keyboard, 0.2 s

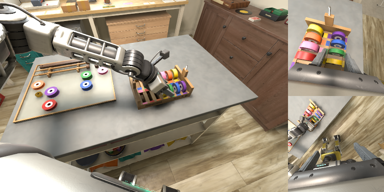R 225 -44 133, 0 100 0, 96 0 -28, 110. L 99 377 338, 64 75 19, 29 0 -96, 61. Base. Head 16 52. Camera 430, 0 79 62, 100 0 0

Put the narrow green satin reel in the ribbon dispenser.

L> a16 r30 s2 q1 j3
